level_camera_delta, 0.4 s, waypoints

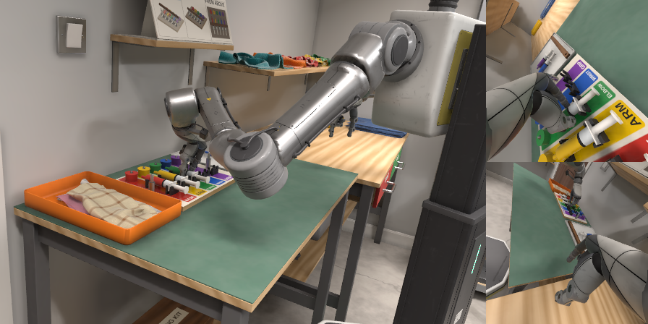R 401 304 1482, 0 100 0, -92 0 -40, 47, tips 12 8 134, 16 94 136, 7 47 81, -11 43 71. L -121 393 1124, -22 97 3, -44 -7 -89, 10, tips 15 -32 134, 17 -66 136, 7 -49 68, -12 -47 60. Base. Camera 434, 3 29 96, 99 -11 0

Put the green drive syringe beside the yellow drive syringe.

R500500500t500500500i500499500m500500500r500500500 L500500500500500500503t500503499i500497500m500500500r500500500 B500500500
